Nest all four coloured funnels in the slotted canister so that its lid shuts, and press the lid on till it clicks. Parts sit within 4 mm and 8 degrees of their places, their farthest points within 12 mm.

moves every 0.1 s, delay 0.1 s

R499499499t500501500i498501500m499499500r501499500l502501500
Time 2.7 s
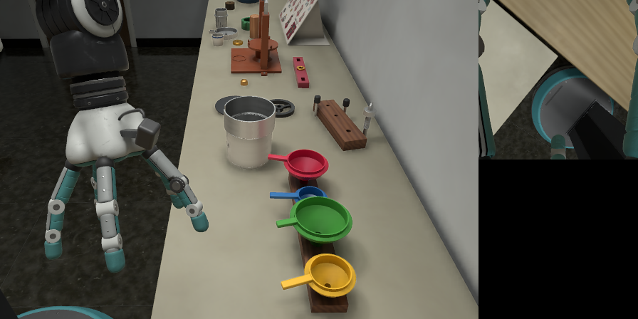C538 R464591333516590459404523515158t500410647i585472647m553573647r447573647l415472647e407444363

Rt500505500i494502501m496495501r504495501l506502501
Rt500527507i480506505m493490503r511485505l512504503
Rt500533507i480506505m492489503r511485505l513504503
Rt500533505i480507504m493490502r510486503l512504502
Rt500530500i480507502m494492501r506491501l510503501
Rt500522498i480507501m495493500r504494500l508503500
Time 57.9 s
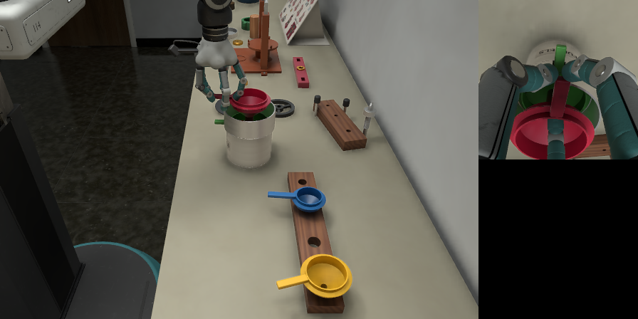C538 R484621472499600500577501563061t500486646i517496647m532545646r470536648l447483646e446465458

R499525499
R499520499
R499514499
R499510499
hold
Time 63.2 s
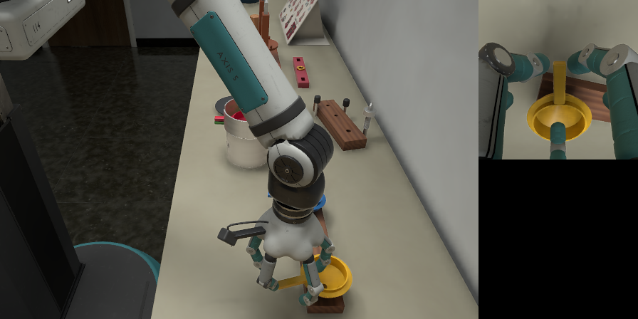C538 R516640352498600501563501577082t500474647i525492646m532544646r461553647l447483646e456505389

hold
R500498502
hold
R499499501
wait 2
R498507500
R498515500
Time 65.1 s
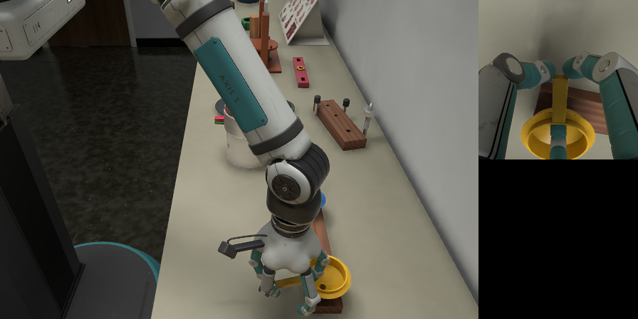C538 R516648353498600501563501577068t500482647i519494647m532544646r468544646l447483646e457511389

Rt500504499i491503498r507490500
Rt500505499i490503498r508489500
Rt500506498i489504497r509487499
Rt500507497i487505494r510486497
Rt500508496i486506492r510487497
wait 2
R499490500
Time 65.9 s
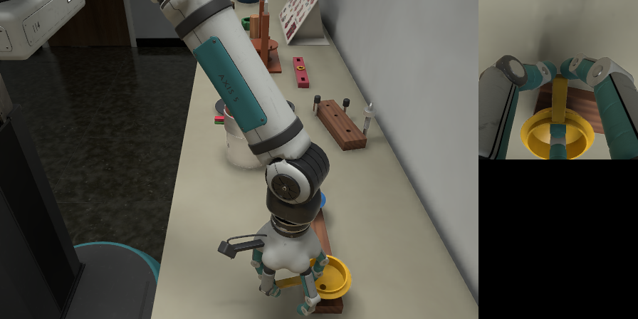C538 R516648353498600501563501577067t500484647i517494648m532544646r468543648l447483646e457511389

R498480500
R499472499499501499500
R498468502
R496461510500503500500
R494457521500505501500
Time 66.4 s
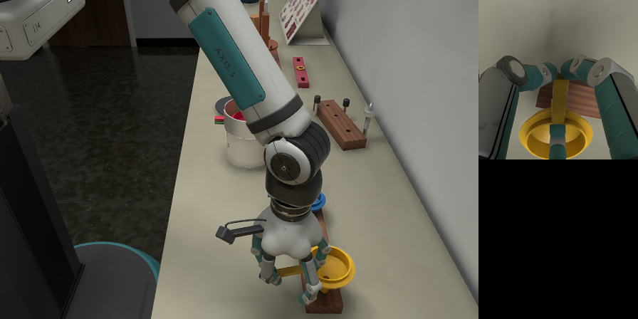C538 R515637352499600500564501577067t500485647i517495648m532544646r467543648l447483646e455501390

R491459532499506501500
R488465541499506501500
R487471547499505501500
R487476550500505501500
R486481552500505501500
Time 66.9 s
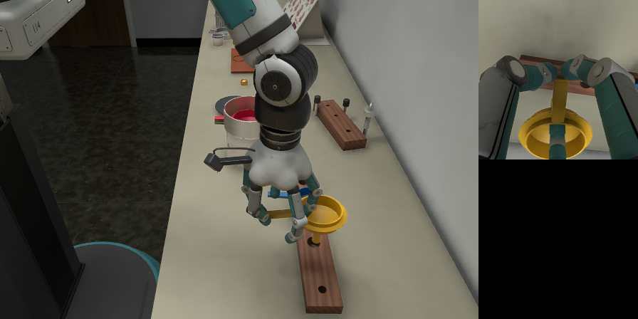C538 R511618370497600498571503570067t500485647i517495648m532544646r467543648l447483646e451479401

R485484552500505501500
R485487552500505501500
R485488553500504500500
R485490554500503500500
R485492554500503501500
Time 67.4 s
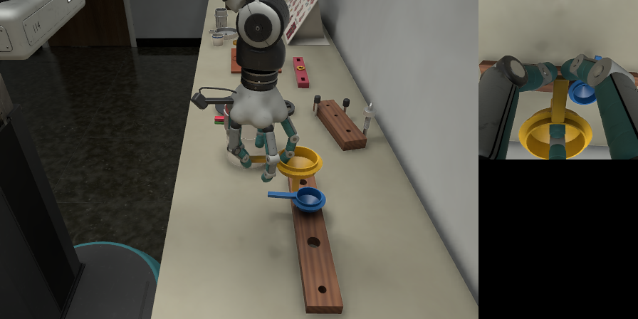C538 R504610398496600498577504563067t500485647i517495648m532544646r467543648l447483646e447466416

R485493553500503501500
R486494553500503500500
R485495553501503500500
R485495553501503501500
R485496553
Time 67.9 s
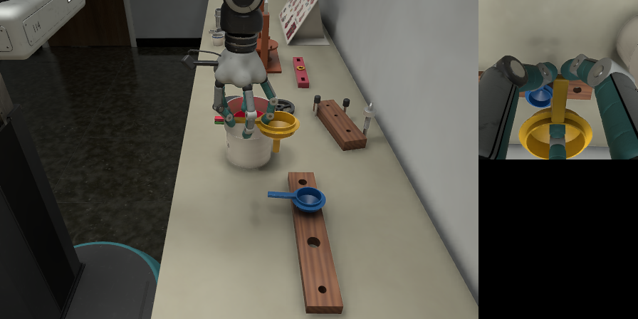C538 R497607424496600497580505559067t500485647i517495648m532545646r467543648l447483646e444459431

R485497553500502500500
R485498553
R485498553501501500500
R485498551501501500500
R486498546
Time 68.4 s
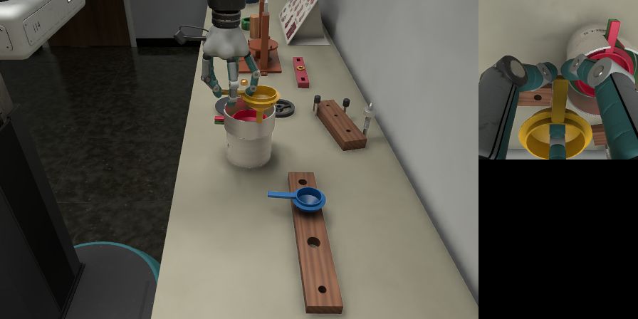C538 R489606456495600497582506556067t500485647i517495648m532545646r467543648l447483646e440456447

R489499535501501501500
R493500524
R496500511501501500500
hold
R499498499
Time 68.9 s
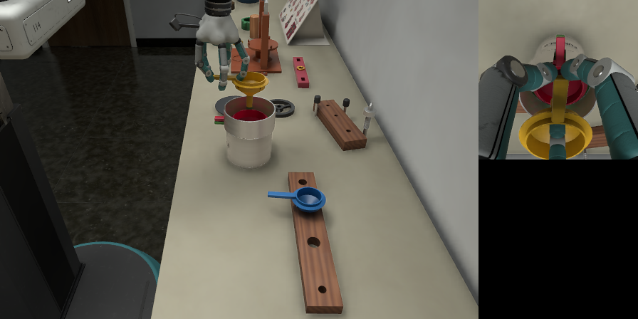C538 R484606473494600497583506555067t500485647i517495648m532545646r467543648l447483646e437456456

hold
hold
hold
R500499498
R500499497
hold
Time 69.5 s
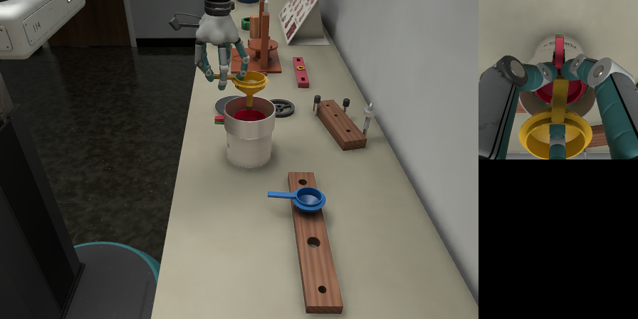C538 R484606473494600497584506555067t500485647i517495648m532544646r467543648l447483646e437456455

hold
hold
R498509499
R498520498501499499500
R498530498503498499500
R498534497504497499500
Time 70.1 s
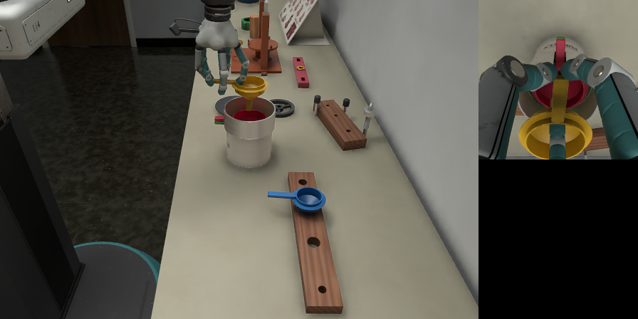C538 R484610472495600498583506555067t500485647i517495648m532544646r467543648l447483646e440459456

R498535497503498499500
R498533498502499499500
R498528499
R499522499
R499515499
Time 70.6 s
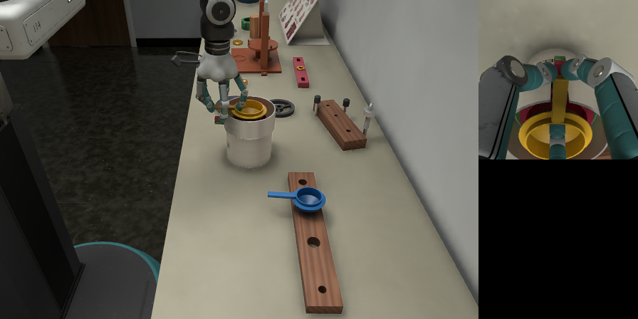C538 R483628472496600502582502558067t500485647i517495648m532545646r467543648l447483646e450471458

R499509499
R499504499
hold
hold
hold
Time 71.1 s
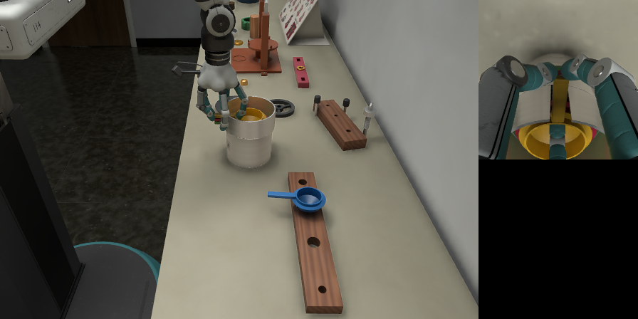C538 R483633472496600502582502558067t500485647i517495648m532545646r467543648l447483646e453475459

Rt500488500i507498500r493510500
Rt500489498i508497500r488516499
Rt500489497r488516498
Rt500493499i507498500r490515498
Rt500498501i503499499r498504499
Rt500500502r501499500
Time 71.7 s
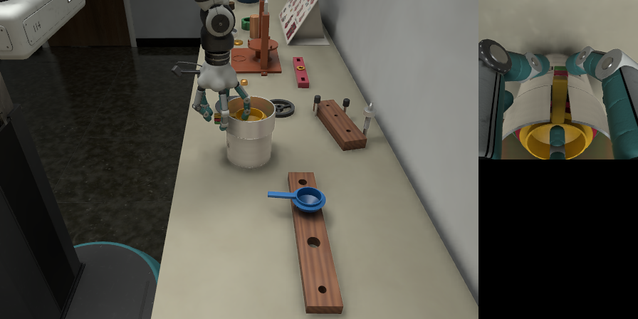C538 R483633472496600502582502558088t500473644i524493648m532544646r456559647l447483646e453475459

Ri500500499r503497500
Rt500501501r502498500
hold
Rr501499500
Rt500501500
hold
R499497500
R499489500
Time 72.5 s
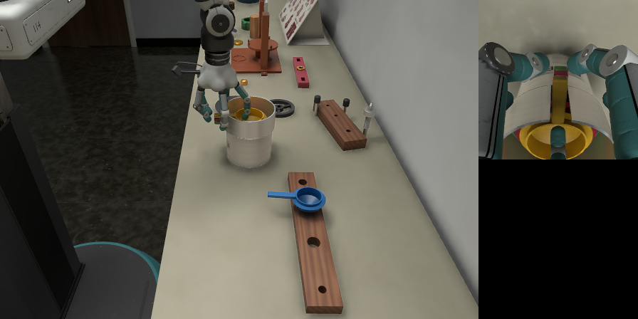C538 R483633472496600502582502558086t500474647i525492647m532544646r458558646l447483646e453475459

R500480499
R501471497
R501468494
R505476487
R510488480
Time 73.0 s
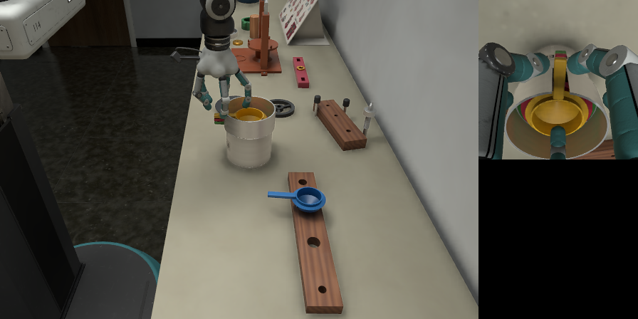C538 R484622471496600502582502558086t500474646i525492647m532544646r458558646l447483646e447466456

R517497469500501500500
R521500461
R524501455499501500500
R524502454499502500500
R525505453
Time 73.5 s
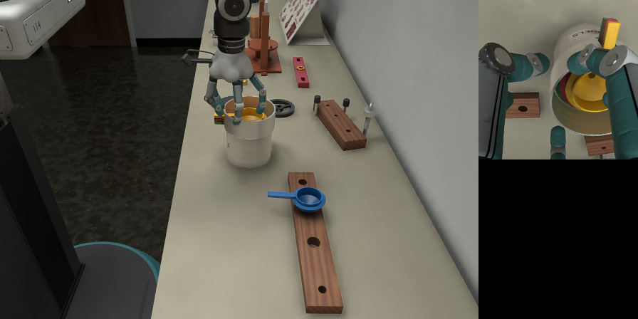C538 R494620454496600502582502557086t500474646i525492647m532544646r458558646l447483646e450466446

R525507453499502499500
R525509454499502499500
R524512455499503499500
R523517457499503500500
R522523459499503500500
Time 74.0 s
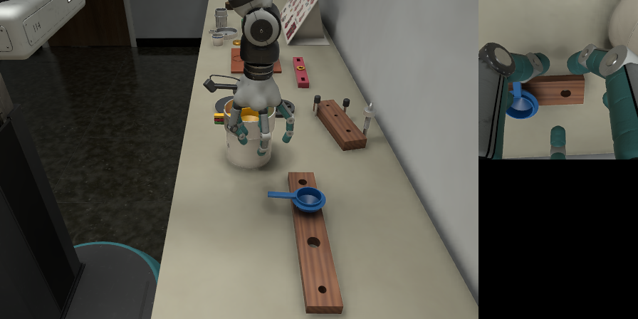C538 R507624430496600501585502553086t500474646i525492647m532544646r458558646l447483646e457474431

R518529467499503499500
R513533475499503499500
R506529486499503499500
R502521495
R500511499
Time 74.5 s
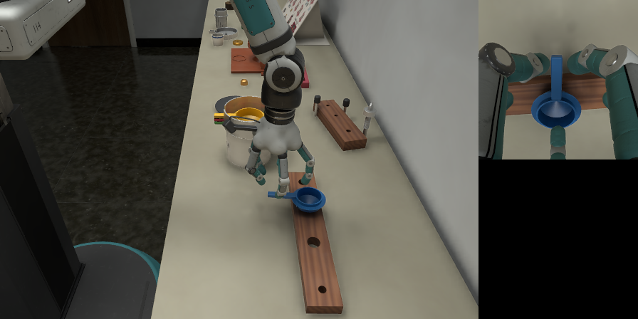C538 R516640415496600501587503549086t500474646i525492647m532544646r458558646l447483646e464491422

hold
hold
hold
hold
R499507500
R498515499
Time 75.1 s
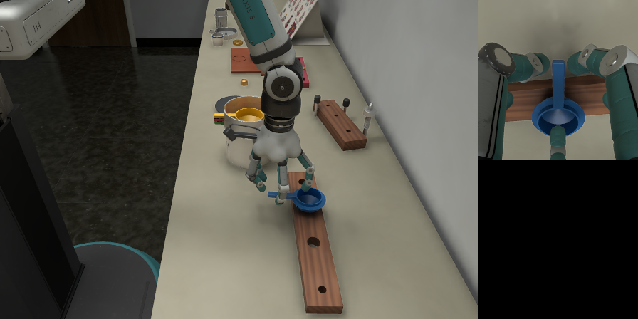C538 R516643414497600500588503548086t500474646i525492647m532544646r458558646l447483646e465493422

R498519499
R499516499
R500509500
R499502500
hold
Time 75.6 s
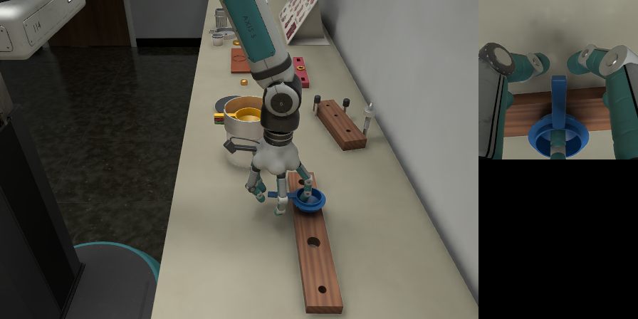C538 R516651414497600500588503548086t500474646i525492647m532544646r458558646l447483646e467500422

hold
Rt500510500i492502500r506492500
Rr508490500
Ri491502500
hold
Ri495502499r504494500
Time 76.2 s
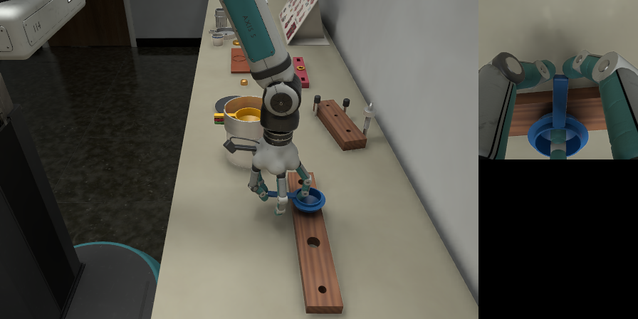C538 R516650414497600500588503548074t500483647i519494647m532544646r463551646l447483646e467500422

Rt500503500i493503498r506491500
Ri491504496r507488500
Rt500504499i489505495r509487500
Rt500505497i488506493r510485499
Ri487507492r511485499
hold
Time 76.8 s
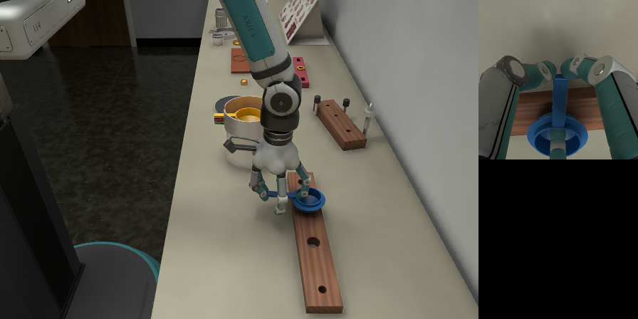C538 R516650414497600500588503548072t500483648i517494648m532544646r463550647l447483646e467500422

hold
R499491499
R499481499
R499473499
R498469500
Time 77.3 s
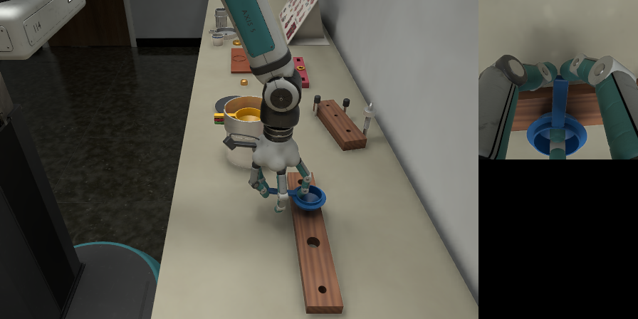C538 R516647414497600500588503548072t500484646i516495647m532544646r463550647l447483646e466497422

R496462504499500500500
R494456510499499500500
R489455519499498500500
R484458527500497501500
R481465534500497501500
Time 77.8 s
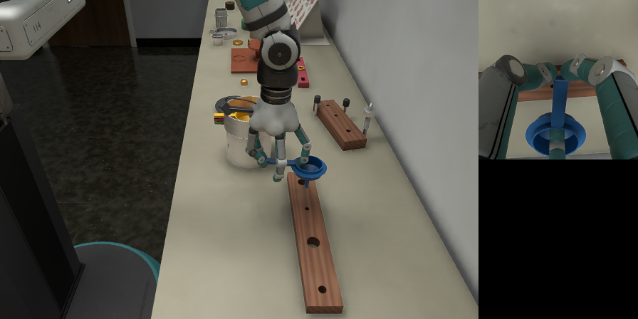C538 R513627418497600499587503549072t500485646i516495647m532544646r462549647l447483646e459479426

R479472538500498501500
R476478541500498501500
R475482542500498501500
R475486543500498501500
R475489544500498500500
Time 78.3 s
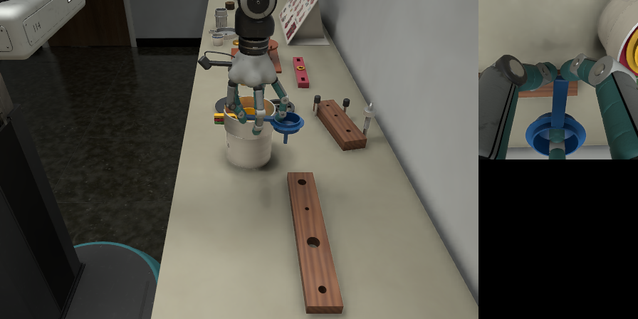C538 R503613437496600498585504553072t500485646i516495647m532544646r462549647l447483646e449464438

R474492545
R474494544500499501500
R476496542
R478498538
R482498529501499500500
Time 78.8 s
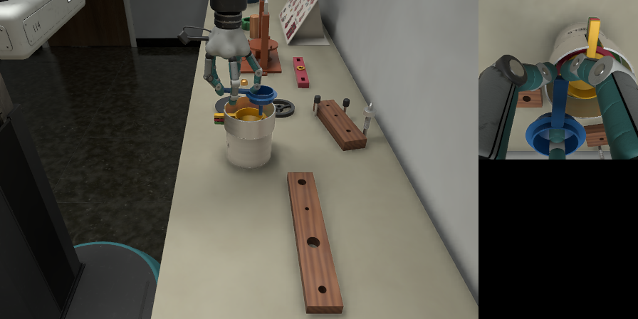C538 R489609463496600497583506555072t500485646i516495647m532545646r462549647l447483646e441459451

R488498519
R494499509
hold
hold
hold
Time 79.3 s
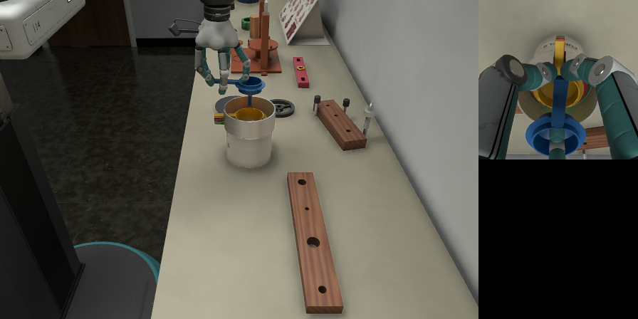C538 R484609473496600497583505556072t500485646i516495647m532544646r462549647l447483646e439458456

R498510498501500500500
R498522498502499499500
R498532497504499499500
R499535497504499499500
R499532498
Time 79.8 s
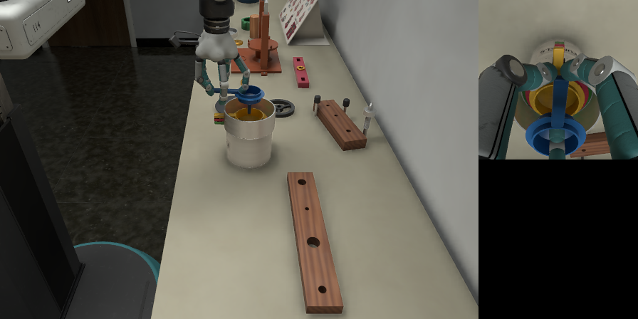C538 R484617472496600500582503557072t500485646i516495647m532545646r462549647l447483646e444463457

R498526499
R498518499
R499511499
R499505499
hold
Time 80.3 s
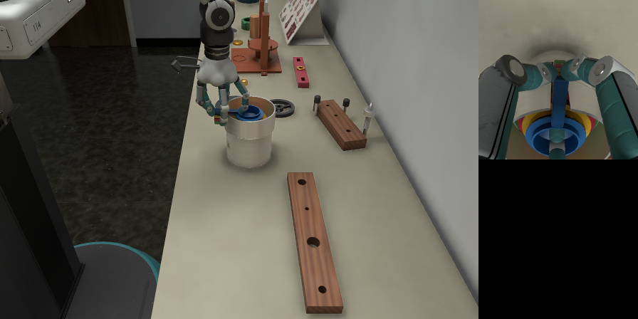C538 R483630472496600502582502557072t500485646i516495647m532545646r462549647l447483646e451472458

hold
hold
Rt500488497i508497499r492511499
Rr489515497
Rt500489497i508497499r488516497
Rt500488501i509497500r493511498
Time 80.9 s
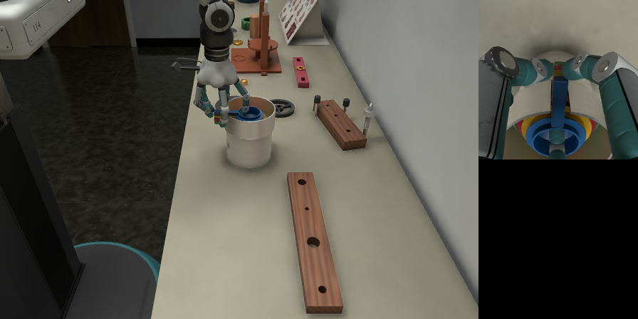C538 R483631472497600502582502557083t500477644i520494646m532545646r458556647l447483646e451473459

Rt500493503i509497501r499503501
Rt500496503r502499502
Ri504499501r503497502
hold
hold
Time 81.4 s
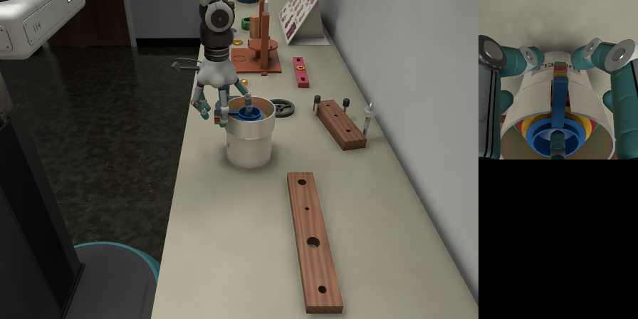C538 R483631472497600502582502557096t500467646i531490647m532545646r453564646l447483646e451473459

R499489499t500497500i503499500m498497500r502498500l503501500
R500478500m496494500r504495500l507502500
R500472504m494492500r506493500l510503500
R500474509m493491500r507491500l511503500
R502484519m493490500r507491500l511504500
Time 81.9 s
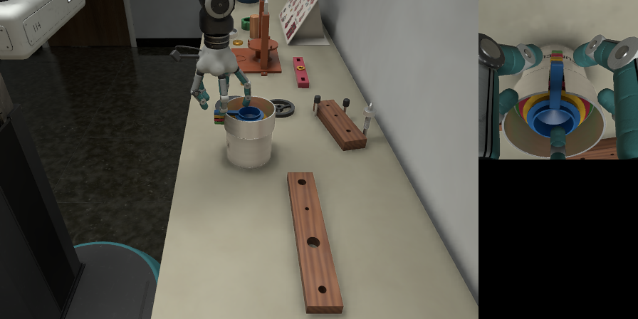C538 R484622473497600502582501557087t500464646i534489647m528539647r458558647l454485646e447467458

R505494530m494492500r507491500l510503500
R507500542m497496500r507491500l504501500
R507501549m498497500r507491500l504501500
R507503552r507490500
R508505552500499499500r507490500
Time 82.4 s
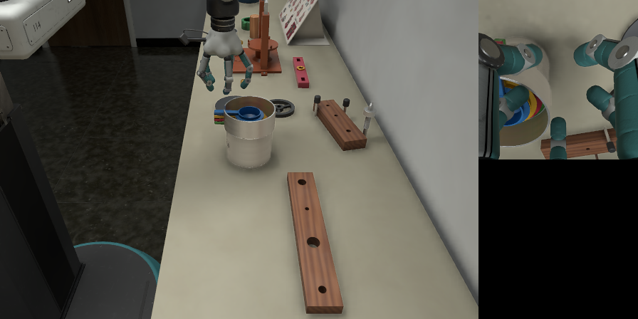C538 R487620494496600502582502557069t500464646i534489647m521530647r468544647l465488646e444468467

R508508552r507490500
R508510552501500499500r507490500
R507514550t500501499i498501499m499498499r501499499l502501499
R507519548500500499500t500505499i493502498m496494498r502497499l507502498
R507526545500500498500t500500501i501500500m501500500r503496500l499500500
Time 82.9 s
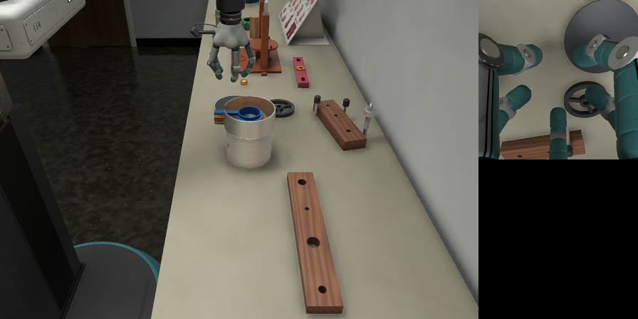C538 R492626521497600501582502557058t500465646i533489646m520528646r476533646l467489646e444480482

R506532540m501502501
R504538530500500499500t500497501l496499501
R502540520500500499500r501499500
R501533509
R500523502
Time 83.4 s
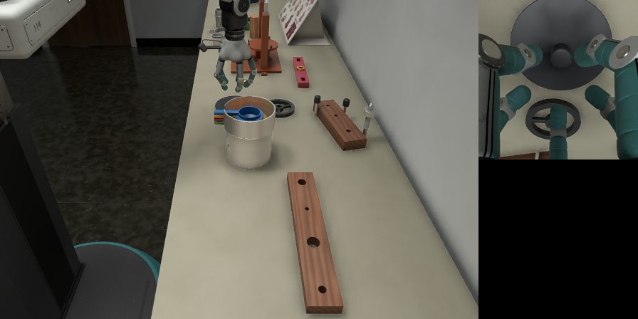C538 R495645539499600499582501557055t500464647i534489647m521529647r479529647l466489646e446503493

R499511500501500499500
hold
R499499499
hold
R499500498t500502500i498500500m499498500r501498500l501500501
R499504498t500506500i495501500m497496500r503496500l504501501
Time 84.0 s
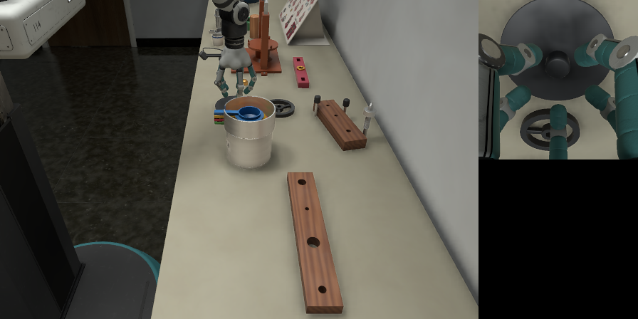C538 R495650539500600500582500557055t500464647i534489647m521529647r479529647l466489646e447509494

R500510498m497496500r503496500l504501500
R500516498500501499500t500506500i495502500m497496500r503496500l506502500
R500519499t500506500i495502500m497496500r503496500l506502500
R499516499t500506500i495502500m497496500r503496500l505502500
R499511499t500506500i495502500m497496500r503496500l506502500
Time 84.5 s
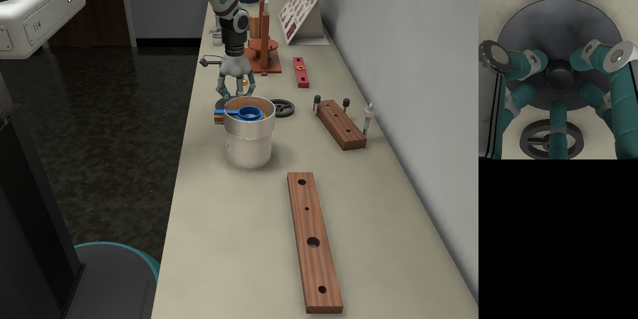C538 R495657539500600500582500557042t500472647i528491647m517524647r483524647l471491647e447515495

R499505499t500506500i495502500m497495500r503496500l506502500
Rt500506500i495502500m497495500r503496500l506502500
Rt500506500i495501500m497495500r503496500l506502500
Rt500506500i495501500m497495500r503495500l506502500
Rt500501500i495501500m499499500r503495500l506502500
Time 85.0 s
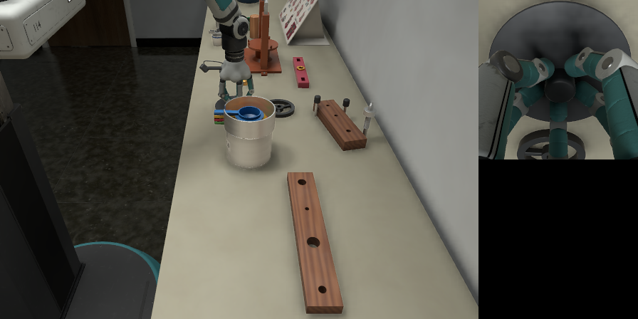C538 R495660539500600500582500557027t500481647i521493647m513518647r487519647l480493647e447518495

Rt500500499i497501500r503495500l506502499
Rt500509495i490503495m493490494r506492495l510503494
Rt500523487i473509482m482475481r516478482l526509481
Rt500527483i466511474m478470474r520473475l532511474
Rm479471475
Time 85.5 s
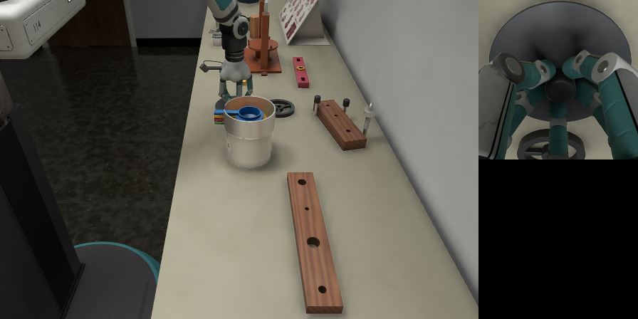C538 R495660539500600500582500557022t500483647i519494647m512517647r489515647l484495647e447518495

Rt500525484i468510476l531509476
hold
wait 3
R499488499
R499477499
R500464497t500526483i466510474m479470473r520472474l532510475
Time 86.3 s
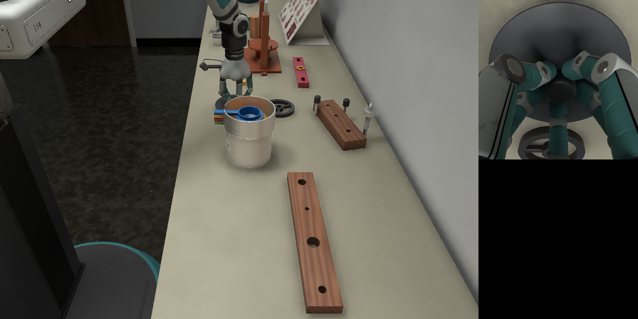C538 R495657539501600500582499557021t500483646i518494647m512516647r489515647l484495646e447516495

R500456492t500527481i465511471m478468470r521471471l534511472
R502450485t500530479i462512467m476466466r523468467l537512468
R502452478t500533476i459513462m474464462r525466463l540513463
R504456470
R505461464
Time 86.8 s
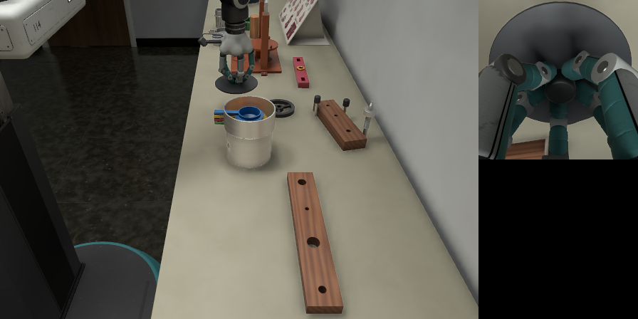C538 R496634532501600501582499557020t500484646i518494646m512516647r490515646l485495646e446495490

R505467458l539512463
R505473455
R506479452
R507483450
R507487448
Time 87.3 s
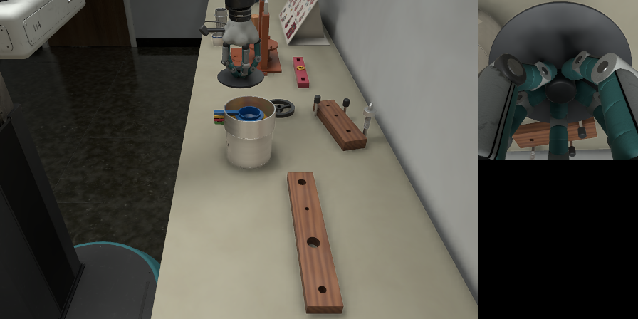C538 R499621511501600501582499557020t500484646i518494646m512516647r490515646l485495646e446477476

R506490448
R506493448
R506495448500500500500
R506498452
R505501457
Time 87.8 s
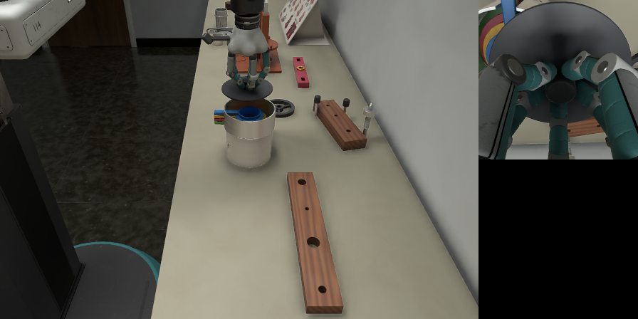C538 R503616481500600501582499557020t500484646i518494646m512516647r490515646l485495646e448470461

R504505471
R502508484
R500506494
R499502497
hold
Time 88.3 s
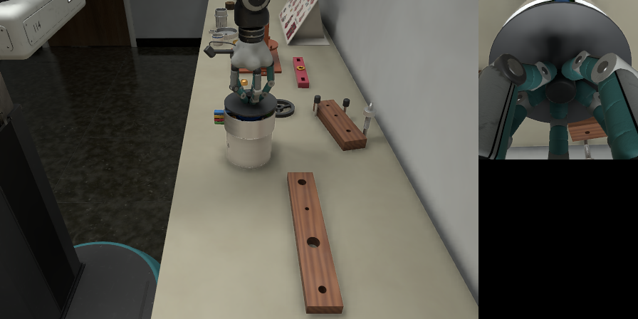C538 R505619471500600501582499557020t500484646i518494646m512516647r490515646l485495646e451471455

hold
hold
R498501499
R497503499501500501500
R497504499
R499504499t501532476i459513461m474463462r524466462l539511464
